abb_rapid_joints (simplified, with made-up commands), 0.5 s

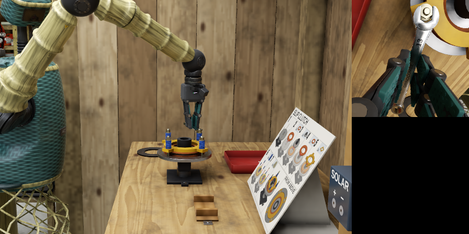R joints 142 16 39 100 -39 -62 114, 720 -41 171, -1 -1 -100, -92 -39 1, 13. Torso joints 499. Base. Camera 880 -1688 512, -13 97 -19, 99 14 1
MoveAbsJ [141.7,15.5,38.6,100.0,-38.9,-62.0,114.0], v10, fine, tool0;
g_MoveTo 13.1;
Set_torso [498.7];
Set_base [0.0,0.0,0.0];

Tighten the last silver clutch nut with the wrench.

MoveAbsJ [141.9,11.1,34.5,95.4,-33.1,-60.5,131.6], v60, fine, tool0;
g_MoveTo 0.0;
